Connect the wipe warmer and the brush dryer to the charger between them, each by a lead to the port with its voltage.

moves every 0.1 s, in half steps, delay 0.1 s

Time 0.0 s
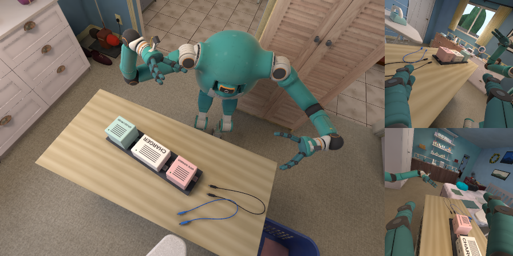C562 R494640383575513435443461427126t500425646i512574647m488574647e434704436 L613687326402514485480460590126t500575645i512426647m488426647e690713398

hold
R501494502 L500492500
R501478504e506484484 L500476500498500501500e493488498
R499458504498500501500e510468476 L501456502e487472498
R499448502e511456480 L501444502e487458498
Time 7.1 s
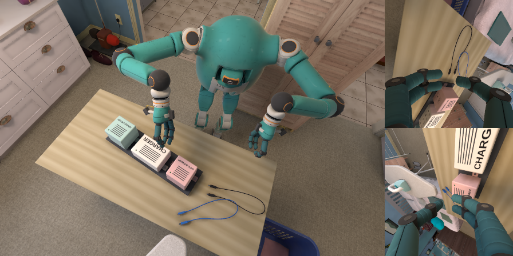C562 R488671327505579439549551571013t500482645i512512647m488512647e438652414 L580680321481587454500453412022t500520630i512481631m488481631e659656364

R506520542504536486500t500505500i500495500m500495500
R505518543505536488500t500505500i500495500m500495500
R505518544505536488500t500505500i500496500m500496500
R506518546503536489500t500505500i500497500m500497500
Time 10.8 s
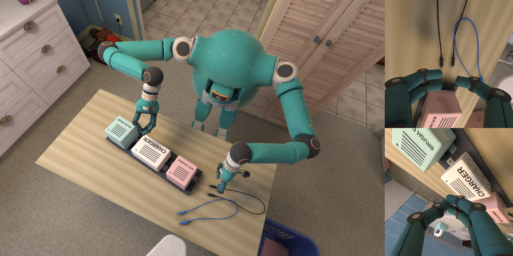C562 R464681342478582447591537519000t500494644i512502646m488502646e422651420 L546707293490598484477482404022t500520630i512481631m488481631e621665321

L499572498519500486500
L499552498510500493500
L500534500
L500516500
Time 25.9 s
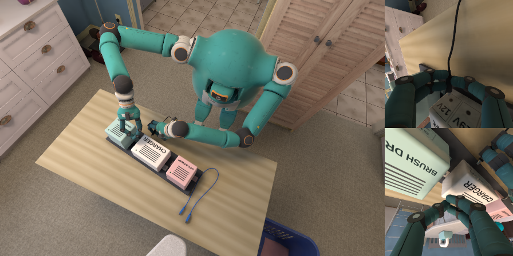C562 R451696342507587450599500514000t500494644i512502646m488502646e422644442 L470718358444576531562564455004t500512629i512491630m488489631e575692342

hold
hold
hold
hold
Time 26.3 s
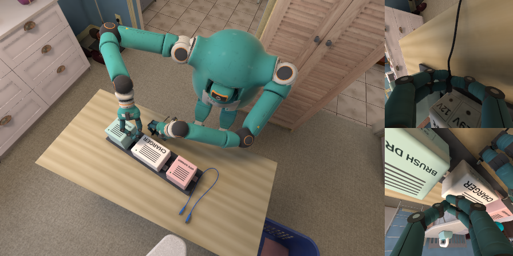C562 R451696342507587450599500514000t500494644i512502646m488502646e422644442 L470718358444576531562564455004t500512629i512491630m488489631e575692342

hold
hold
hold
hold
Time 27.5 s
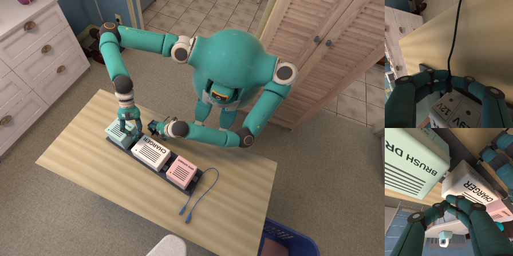C562 R451696342507587450599500514000t500494644i512502646m488502646e422644442 L470718358444576531562564455004t500512629i512491630m488489631e575692342

hold
hold
hold
hold
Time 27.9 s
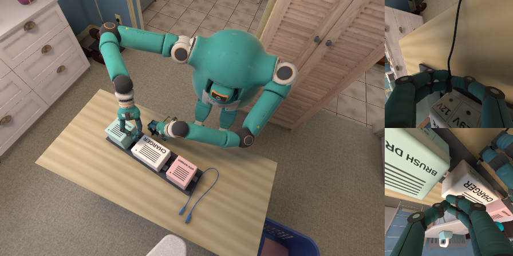C562 R451696342507587450599500514000t500494644i512502646m488502646e422644442 L470718358444576531562564455004t500512629i512491630m488489631e575692342

hold
hold
hold
hold
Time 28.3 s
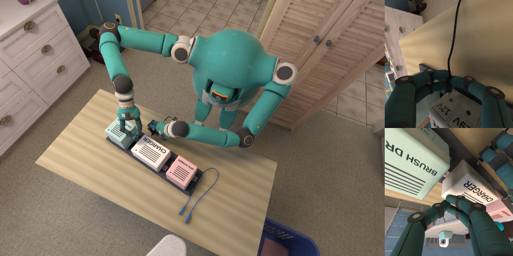C562 R451696342507587450599500514000t500494644i512502646m488502646e422644442 L470718358444576531562564455004t500512629i512491630m488489631e575692342

hold
hold
hold
hold
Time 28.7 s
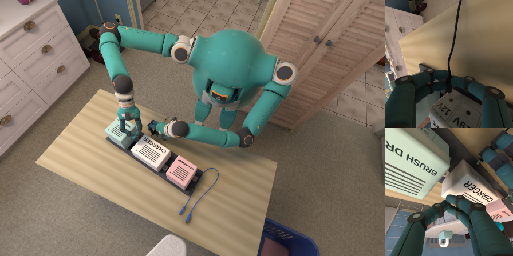C562 R451696342507587450599500514000t500494644i512502646m488502646e422644442 L470718358444576531562564455004t500512629i512491630m488489631e575692342

hold
hold
hold
hold
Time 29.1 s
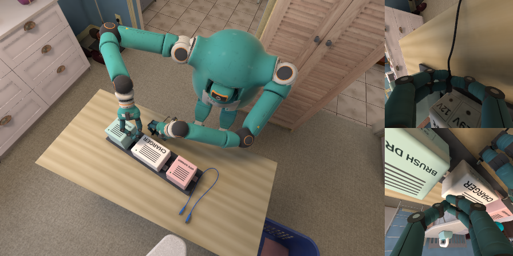C562 R451696342507587450599500514000t500494644i512502646m488502646e422644442 L470718358444576531562564455004t500512629i512491630m488489631e575692342

hold
hold
hold
hold
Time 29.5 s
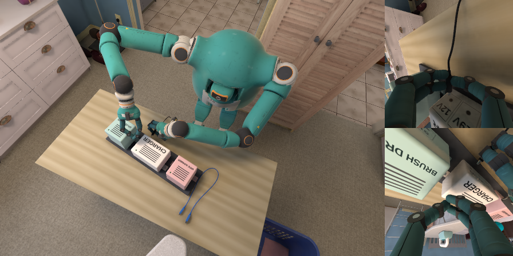C562 R451696342507587450599500514000t500494644i512502646m488502646e422644442 L470718358444576531562564455004t500512629i512491630m488489631e575692342

hold
hold
hold
hold
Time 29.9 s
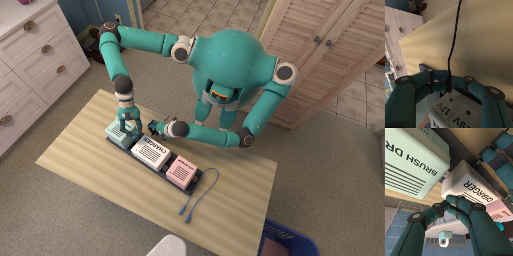C562 R451696342507587450599500514000t500494644i512502646m488502646e422644442 L470718358444576531562564455004t500512629i512491630m488489631e575692342

hold
hold
hold
hold
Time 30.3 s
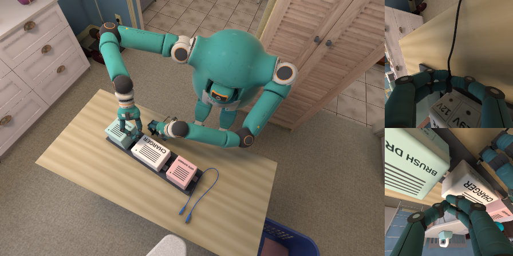C562 R451696342507587450599500514000t500494644i512502646m488502646e422644442 L470718358444576531562564455004t500512629i512491630m488489631e575692342

hold
hold
hold
hold
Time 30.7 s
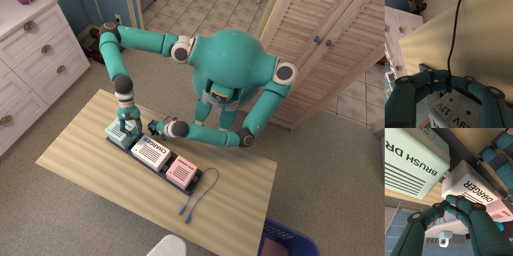C562 R451696342507587450599500514000t500494644i512502646m488502646e422644442 L470718358444576531562564455004t500512629i512491630m488489631e575692342

hold
hold
hold
hold
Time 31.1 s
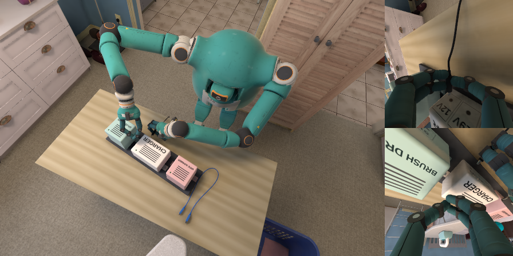C562 R451696342507587450599500514000t500494644i512502646m488502646e422644442 L470718358444576531562564455004t500512629i512491630m488489631e575692342

hold
hold
hold
hold
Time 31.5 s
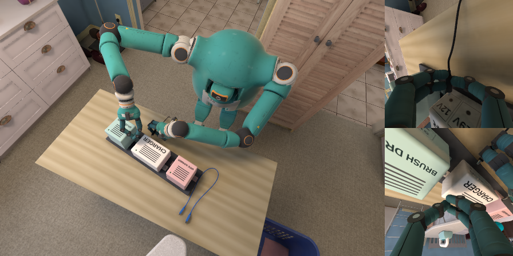C562 R451696342507587450599500514000t500494644i512502646m488502646e422644442 L470718358444576531562564455004t500512629i512491630m488489631e575692342

hold
hold
hold
hold
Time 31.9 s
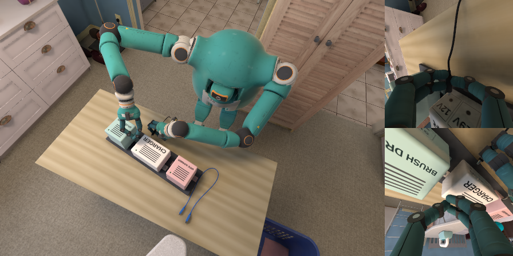C562 R451696342507587450599500514000t500494644i512502646m488502646e422644442 L470718358444576531562564455004t500512629i512491630m488489631e575692342

hold
hold
hold
hold
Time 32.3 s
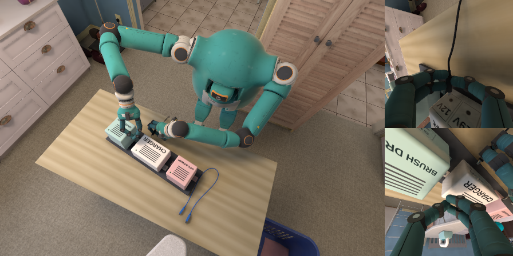C562 R451696342507587450599500514000t500494644i512502646m488502646e422644442 L470718358444576531562564455004t500512629i512491630m488489631e575692342

hold
hold
hold
hold
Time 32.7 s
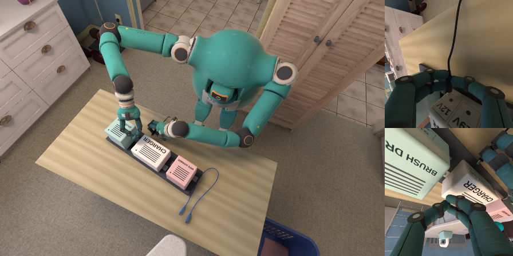C562 R451696342507587450599500514000t500494644i512502646m488502646e422644442 L470718358444576531562564455004t500512629i512491630m488489631e575692342

hold
hold
hold
hold
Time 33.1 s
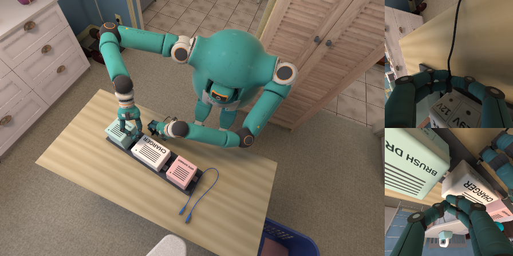C562 R451696342507587450599500514000t500494644i512502646m488502646e422644442 L470718358444576531562564455004t500512629i512491630m488489631e575692342

hold
hold
hold
hold
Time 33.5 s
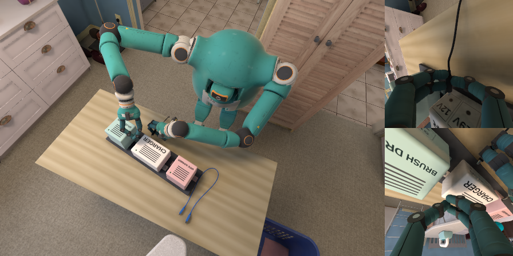C562 R451696342507587450599500514000t500494644i512502646m488502646e422644442 L470718358444576531562564455004t500512629i512491630m488489631e575692342

hold
hold
hold
hold
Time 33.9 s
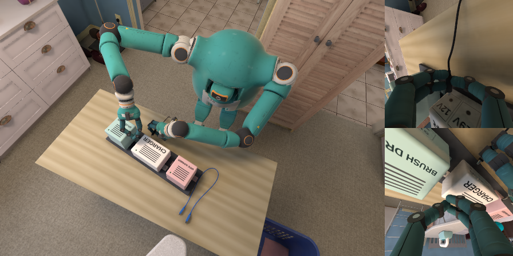C562 R451696342507587450599500514000t500494644i512502646m488502646e422644442 L470718358444576531562564455004t500512629i512491630m488489631e575692342

hold
hold
hold
hold
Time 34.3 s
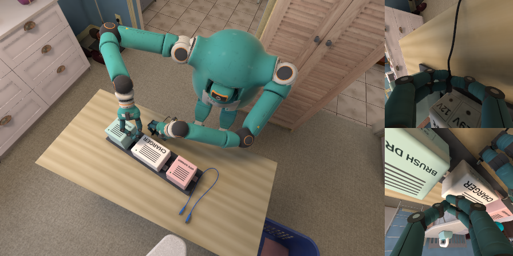C562 R451696342507587450599500514000t500494644i512502646m488502646e422644442 L470718358444576531562564455004t500512629i512491630m488489631e575692342

hold
hold
hold
hold
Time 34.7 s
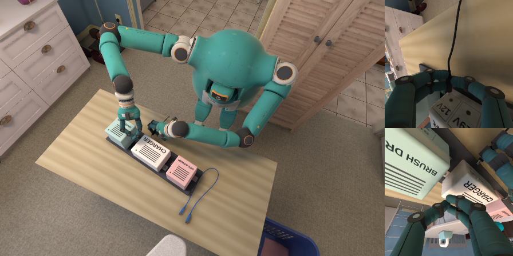C562 R451696342507587450599500514000t500494644i512502646m488502646e422644442 L470718358444576531562564455004t500512629i512491630m488489631e575692342

hold
hold
hold
hold
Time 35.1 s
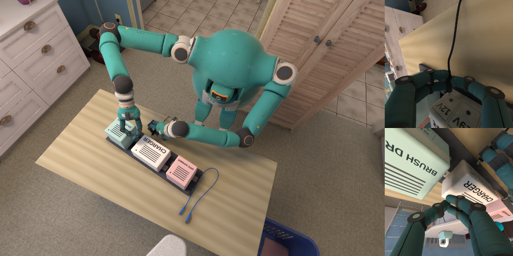C562 R451696342507587450599500514000t500494644i512502646m488502646e422644442 L470718358444576531562564455004t500512629i512491630m488489631e575692342

hold
hold
hold
hold
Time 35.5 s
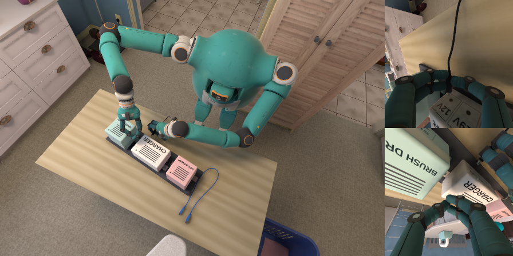C562 R451696342507587450599500514000t500494644i512502646m488502646e422644442 L470718358444576531562564455004t500512629i512491630m488489631e575692342

hold
hold
hold
hold
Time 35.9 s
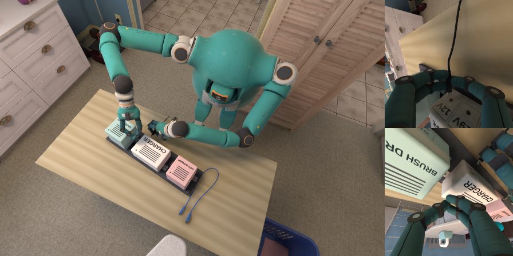C562 R451696342507587450599500514000t500494644i512502646m488502646e422644442 L470718358444576531562564455004t500512629i512491630m488489631e575692342

hold
hold
hold
hold
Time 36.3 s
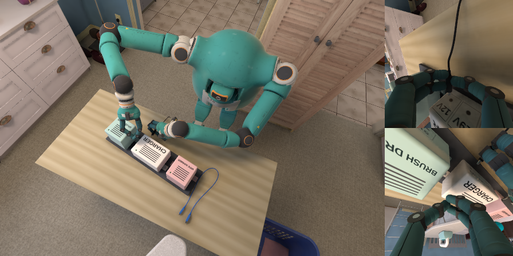C562 R451696342507587450599500514000t500494644i512502646m488502646e422644442 L470718358444576531562564455004t500512629i512491630m488489631e575692342

hold
hold
hold
hold
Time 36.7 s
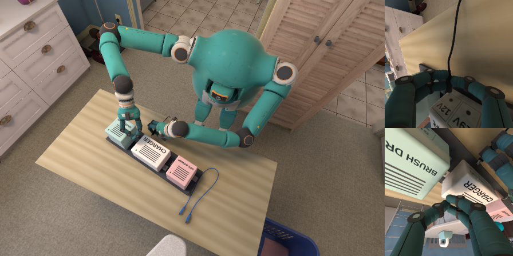C562 R451696342507587450599500514000t500494644i512502646m488502646e422644442 L470718358444576531562564455004t500512629i512491630m488489631e575692342

hold
hold
L507490504
L517476509
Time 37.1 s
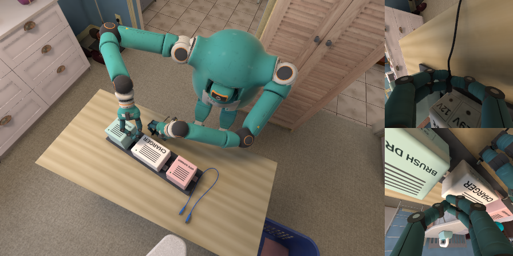C562 R451696342507587450599500514000t500494644i512502646m488502646e422644442 L470718359444576531562564455004t500512629i512491630m488489631e575692342

L532458515
L544444522
L553434524
L554430521498502501500
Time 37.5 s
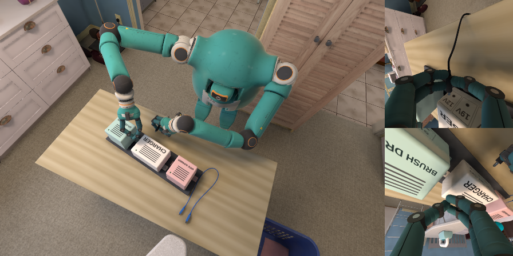C562 R451696342507587450599500514000t500494644i512502646m488502646e422644442 L478708362444576531562564455004t500512629i512491630m488489631e580691338

L555426517492502500500
L557422508488504502500
L558420497482506501500
L557418487475508501500
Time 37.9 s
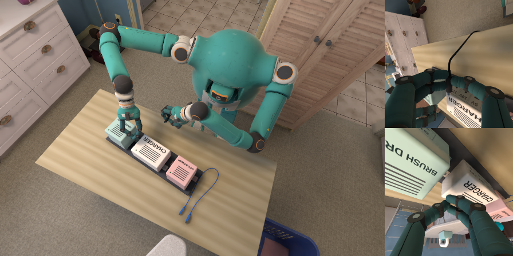C562 R451696342507587450599500514000t500494644i512502646m488502646e422644442 L490692365443578527561561450004t500512630i512491630m488489631e585683331

L556418479470510503500
L555420473465512502500
L554420471465512502500
L551422470465510500500
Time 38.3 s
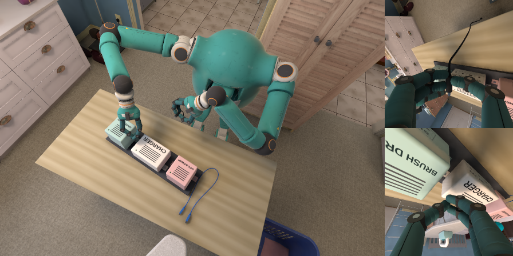C562 R451696342507587450599500514000t500494644i512502646m488502646e422644442 L502674360443581511555548432004t500512630i512491630m488489631e590669325

L553422467465512500500
L553422467462512499500
L553422469462512499500e544408487
L551422470464510498500e560394490
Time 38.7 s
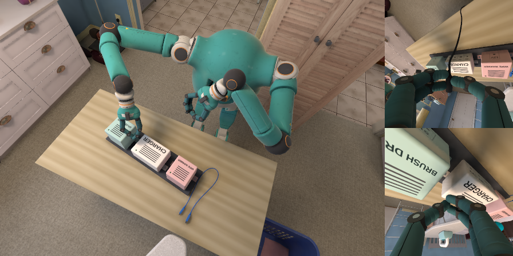C562 R451696342507587450599500514000t500494644i512502646m488502646e422644442 L514657353442582494548528417004t500512630i512491630m488489631e597651321

L551422468465510496500e562398498
L551424468465510494500e562408506
L551422470463510495500e564416512
L553422469463510495500e565418520
